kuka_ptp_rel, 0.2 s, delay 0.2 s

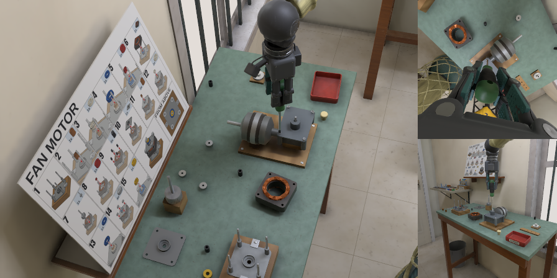R joints 105 37 75 110 -80 -81 -143, 684 -69 244, -1 0 -100, 55 -83 0, 31. Torso joints 717. Camera 446 786 1278, 27 -53 -80, -93 -34 -9

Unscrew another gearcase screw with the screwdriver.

PTP_REL {A1 0.57, A2 0.18, A3 -0.52, A4 0.24, A5 0.48, A6 0.56, A7 18.97}
GRIP(19.7)
SET_torso({t1 1.2})
